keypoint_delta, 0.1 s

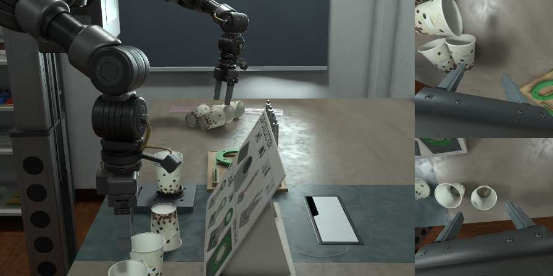R -148 449 803, -1 100 0, 10 0 -99, 90. L 49 497 1878, -17 98 -9, 43 -1 -90, 78. Base. Camera 625, 0 33 94, 100 1 0

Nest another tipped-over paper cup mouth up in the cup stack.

R500500500 L489514543512499499490499486 B500500500
